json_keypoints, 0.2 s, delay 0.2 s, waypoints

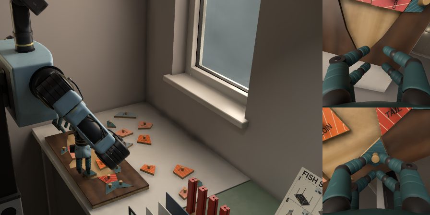R 223 -44 879, 1 0 -100, -46 -89 0, 7, tips 19 -13 130, 19 11 131, -19 6 130, -19 -6 130. L 273 308 898, 0 0 -100, -96 -29 0, 23, tips 19 20 131, 19 -19 131, -19 -19 131, -19 19 131. Base. Camera -293 -1372 1872, 50 74 -44, 84 -55 3
{"right": {"points": [222.9, -43.6, 998.5, 229.8, -31.5, 878.6, 217.2, -55.7, 878.5], "thumb": [18.8, -12.8, 130.3], "index": [18.6, 10.7, 130.6], "middle": [-18.6, 5.7, 129.6], "ring": [-18.6, -5.7, 129.9]}, "left": {"points": [272.4, 307.5, 1018.1, 252.0, 301.3, 898.1, 293.0, 313.7, 898.1], "thumb": [18.6, 19.7, 130.8], "index": [18.6, -19.4, 130.7], "middle": [-18.6, -19.1, 130.6], "ring": [-18.6, 18.9, 130.5]}, "base": [0.0, 0.0, 0.000]}

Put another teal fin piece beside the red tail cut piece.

{"right": {"points": [222.7, -45.3, 986.9, 228.0, -36.4, 866.9, 218.8, -54.1, 866.8], "thumb": [18.8, -6.1, 128.1], "index": [18.6, -1.5, 125.0], "middle": [-18.6, -4.0, 124.6], "ring": [-18.6, 4.7, 124.7]}, "left": {"points": [272.6, 306.1, 1018.6, 252.0, 300.2, 898.6, 292.9, 312.8, 898.6], "index": [18.6, -19.8, 130.8], "middle": [-18.6, -18.6, 130.6], "ring": [-18.6, 18.3, 130.5]}, "base": [0.3, 0.2, 0.000]}
